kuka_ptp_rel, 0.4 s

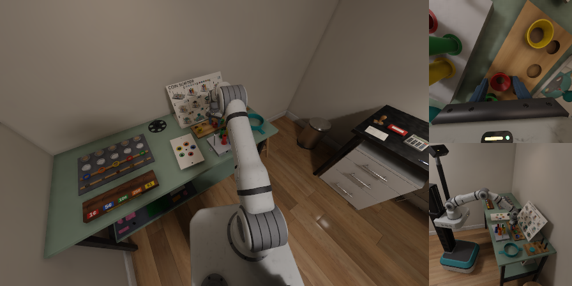R joints -3 61 64 0 55 33, 751 32 42, 0 0 -100, 51 86 0, 54. Torso joints 522. Base. Camera 0 139 748, 63 -9 -77, -14 -99 0

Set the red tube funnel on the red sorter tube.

PTP_REL {A1 0.01, A2 0.11, A3 -0.09, A4 0.00, A5 0.03, A6 -0.01}
GRIP(34.4)
